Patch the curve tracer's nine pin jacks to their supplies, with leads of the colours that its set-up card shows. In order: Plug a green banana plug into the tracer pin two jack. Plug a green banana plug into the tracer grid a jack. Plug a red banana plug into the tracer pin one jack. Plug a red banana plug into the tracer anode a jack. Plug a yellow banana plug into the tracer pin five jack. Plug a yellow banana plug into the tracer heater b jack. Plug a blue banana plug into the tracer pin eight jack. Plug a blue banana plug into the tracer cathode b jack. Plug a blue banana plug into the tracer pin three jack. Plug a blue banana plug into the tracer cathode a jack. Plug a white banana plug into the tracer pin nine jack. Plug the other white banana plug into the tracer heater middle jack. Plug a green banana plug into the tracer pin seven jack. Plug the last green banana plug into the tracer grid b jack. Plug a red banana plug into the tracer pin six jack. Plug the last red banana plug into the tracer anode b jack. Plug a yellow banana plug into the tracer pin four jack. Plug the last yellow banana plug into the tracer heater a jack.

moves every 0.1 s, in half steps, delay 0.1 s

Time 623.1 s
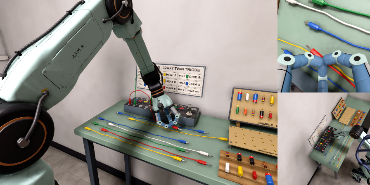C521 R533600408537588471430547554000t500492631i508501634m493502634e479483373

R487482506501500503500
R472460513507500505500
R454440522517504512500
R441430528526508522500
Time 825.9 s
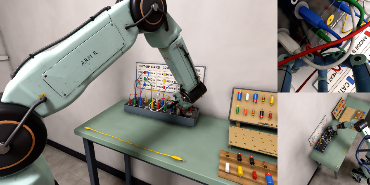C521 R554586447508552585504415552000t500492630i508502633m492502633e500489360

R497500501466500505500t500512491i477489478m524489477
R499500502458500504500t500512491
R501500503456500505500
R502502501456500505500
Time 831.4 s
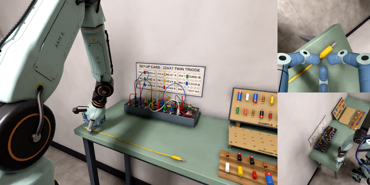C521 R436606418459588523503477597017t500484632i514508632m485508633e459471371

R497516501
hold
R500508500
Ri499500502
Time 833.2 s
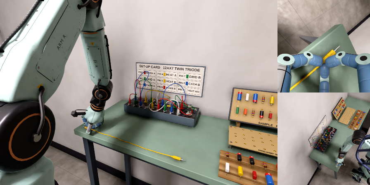C521 R435608418460588524505476597004t500490632i509505628m493506632e460472372

R500480500t500506497i497498500m507493494
R500472500t500507496i496498499m508493493
R500466500m509492493
R500468500t500507496
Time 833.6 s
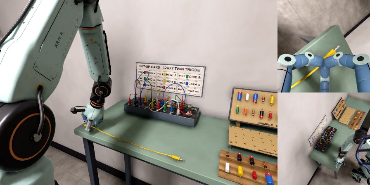C521 R435604418460588524505476597002t500492632i507504629m494506633e459469369

R500480500i496498498
hold
Rt500508495m510491491
hold
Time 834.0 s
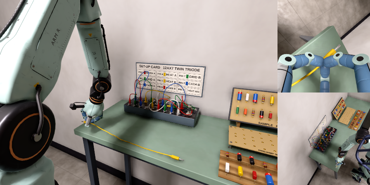C521 R435600418460588524505476597001t500492633i507504629m494506633e458466366

hold
hold
hold
hold
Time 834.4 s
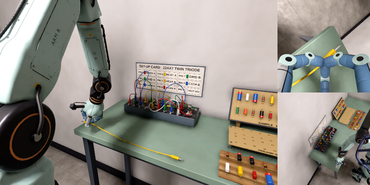C521 R435600418460588524505476597001t500492633i507504629m494507633e458466366

hold
hold
hold
hold
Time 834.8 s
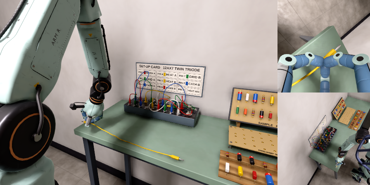C521 R435600418460588524505476597001t500492633i507504629m494507633e458466366

hold
hold
hold
hold
hold
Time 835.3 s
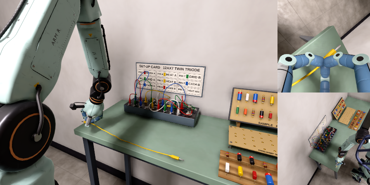C521 R435600418460588524505476597001t500492633i507504629m494507633e458466366

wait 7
R511480504499498496500
R526458510500496489500
R539444516496492477500
R546438521493488466500
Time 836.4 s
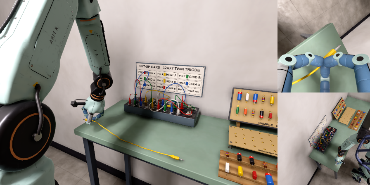C521 R439594419464591522501477597001t500492633i507504629m494507633e456462360

R549440524492486457500t500508494i494497496m511490490
R550448527492484450500t500509493i493497495m512490489
R549456528493482449500t500510492i492496494m514489487
R547460528493482449500
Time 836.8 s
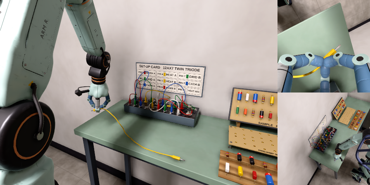C521 R449583424489598516486483598000t500492633i507504629m494507633e453458354

R542466526491484448500
R540470525491484448500t500510493
R537476526493484449500
R536478524493484449500
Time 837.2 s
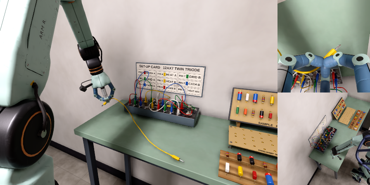C521 R461575430529595511469499595000t500493632i507503629m494507633e448459357

R534478523492482450500
R536480524491482448500
R538482524491484448500t500510493
R540484525493484449500
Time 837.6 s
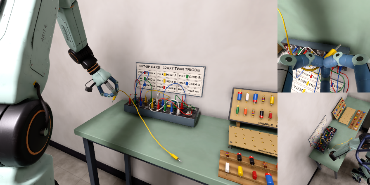C521 R470569435561578512460517590000t500493632i507503629m494507633e444463365

R552484527493482449500
R564486529492484450500
R580490533493488466500
R593494536497494484500
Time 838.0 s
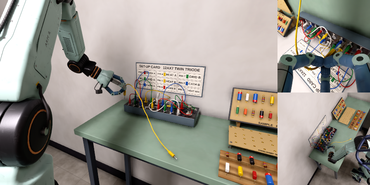C521 R481565441582555517459534585000t500493632i507503629m494507633e443468371

R591510531
R578528524
R551538516
R521540506
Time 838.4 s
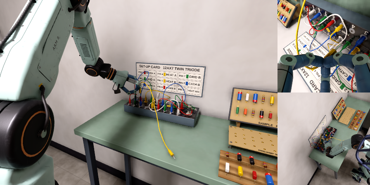C521 R502568449585549518460538583000t500493632i507503629m495507633e451475377

R504530499m513488488
Rt500507495i495498497m510490491
hold
hold
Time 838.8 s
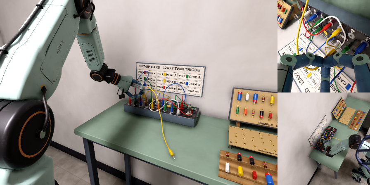C521 R503573449585549519460538583000t500493632i507503629m495507634e451477379

hold
hold
hold
hold
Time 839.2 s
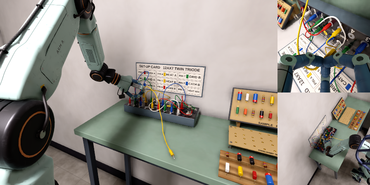C521 R503573449585550519459538583000t500493633i507503629m495507634e451477379

hold
hold
hold
hold
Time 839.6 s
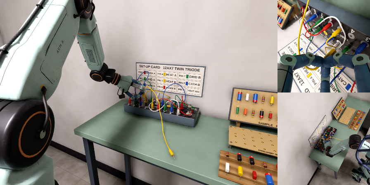C521 R503573449585550519460538583000t500493633i507503629m495507634e451477379

hold
hold
hold
hold
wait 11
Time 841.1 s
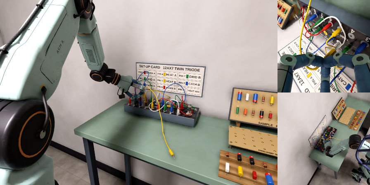C521 R503573449585550519460538583000t500493633i507503629m495507634e451477379

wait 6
R501514503502502501500
R502526505
R504532506504502499500
R502530505506502500500
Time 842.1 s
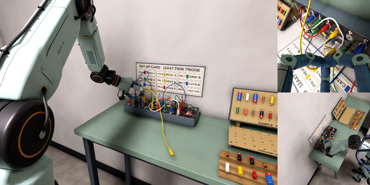C521 R503576450585550518460537584000t500493633i507503629m495507634e452479381

R502528505504502501500
R502524505502502501500
R506520506
R511512510
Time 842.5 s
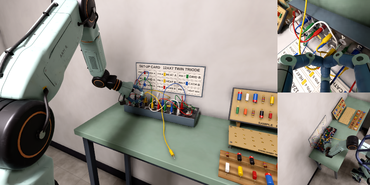C521 R504582451585549518462535586000t500493633i507503629m495507634e452483385

R511508510
R510508508
R508506507
R508506507
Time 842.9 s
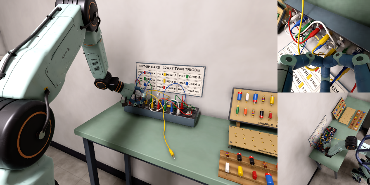C521 R506584453585549518462535586000t500493633i507503629m495507634e453486386

R503506503
R499506497
R497506497t500508494i494498496m511490490
R499506497t500508495i495498497m510490491
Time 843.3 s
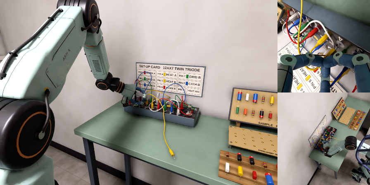C521 R507585453585549518462534586000t500493633i507503629m495507634e454487387

R498504499
hold
hold
hold
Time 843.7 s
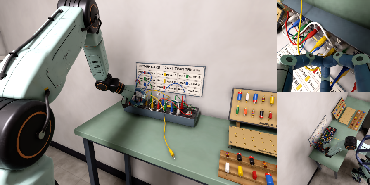C521 R506586453585549518462534586000t500493633i508503630m495507634e453487387

hold
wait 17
R501500498493498519500t500509493i492497495m512489488
R499498497486494538500t500512491i489495492m515487485
R499496497484492545500t500513490i488494490m517486483
